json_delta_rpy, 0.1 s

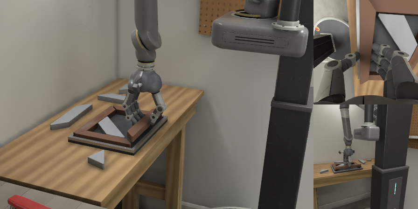R 376 149 67, 0 0 -100, 100 0 0, 29, tips 0 -28 175, 30 25 178, 0 25 178, -30 25 178. Camera -153 1428 639, 33 -87 -35, -93 -36 3

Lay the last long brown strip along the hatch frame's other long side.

{"arm": {"position": {"x": -0.1, "y": -0.4, "z": -1.3}, "grip": 0.09}}
